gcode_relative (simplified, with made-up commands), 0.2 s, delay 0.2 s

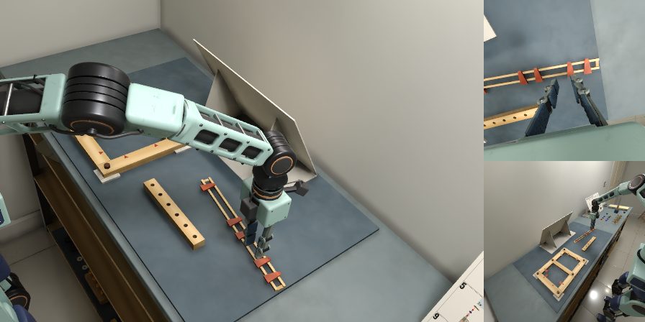R 533 -364 75, 0 1 -100, -5 -100 -1, 31. Base. Camera 11 -841 974, 50 54 -68, 79 -61 10

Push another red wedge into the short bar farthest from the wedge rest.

G91 G1 X0.3 Y-1.5 Z-7.7 A0.3 B-0.2 C-0.2 S30.6
